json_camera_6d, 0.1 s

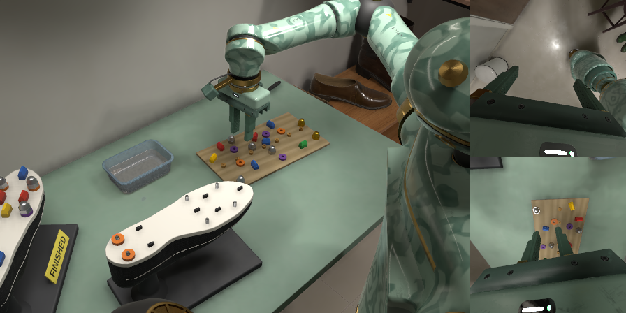R 16 -57 1070, -3 76 65, -73 -45 51, 31. L 32 452 224, -2 75 66, 23 -63 74, 110. Base. Camera 787, 2 -75 -66
{"right": {"position": [0.016, -0.057, 1.070], "rotation": [-0.679, 0.461, -0.571, -0.734, -0.453, 0.507], "gripper": 0.031}, "left": {"position": [0.032, 0.452, 0.224], "rotation": [-0.972, -0.169, 0.164, 0.234, -0.635, 0.736], "gripper": 0.110}, "base": [0.000, 0.000, 0.000]}

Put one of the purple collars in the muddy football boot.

{"right": {"position": [0.038, -0.071, 1.120], "rotation": [-0.680, 0.464, -0.567, -0.733, -0.458, 0.503], "gripper": 0.031}, "left": {"position": [0.032, 0.452, 0.224], "rotation": [-0.972, -0.169, 0.164, 0.234, -0.634, 0.737], "gripper": 0.110}, "base": [0.000, 0.000, 0.000]}
